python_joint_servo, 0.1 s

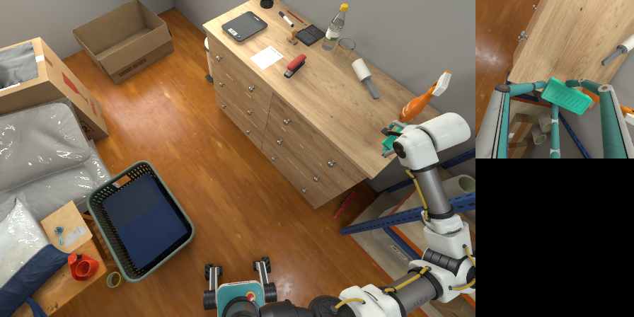R joints 57 76 -15 109 64 -106 70, 600 -617 919, 35 -28 -89, 50 -75 43, 48, tips 0 -27 198, 27 17 199, -28 17 199. Torso joints 156. Base. Head -6 66. Camera 276 -16 1643, 41 -4 -91, -10 -99 -1
arm.servo_j([0.995, 1.334, -0.255, 1.910, 1.112, -1.844, 1.229])
arm.gripper.move(0.048)
arm.move_thumb(0.000, -0.027, 0.198)
arm.move_index(0.027, 0.017, 0.199)
arm.move_middle(-0.028, 0.017, 0.199)
torso.move(0.156)
base.move(0.000, 0.000, 0.000)
head.move(-0.101, 1.148)

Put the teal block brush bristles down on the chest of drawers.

arm.servo_j([1.214, 1.200, -0.417, 1.754, 1.096, -1.944, 1.136])
arm.gripper.move(0.033)
arm.move_thumb(0.000, -0.022, 0.197)
arm.move_index(0.003, 0.011, 0.192)
arm.move_middle(-0.003, 0.011, 0.192)
